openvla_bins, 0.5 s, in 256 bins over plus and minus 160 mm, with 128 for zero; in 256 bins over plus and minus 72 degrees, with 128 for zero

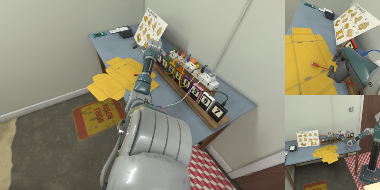R 12 -206 889, -20 63 75, 6 -75 65, 7, tips 18 31 106, 18 63 108, 6 44 75, -10 40 66, -21 39 59. Base. Head -80 49. Camera 1441, 0 -65 -76

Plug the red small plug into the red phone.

135 143 147 128 128 128 20 128 128 128 128 128 128 128 128 128 128 128 128 128 128 128 128 128 128 128 128
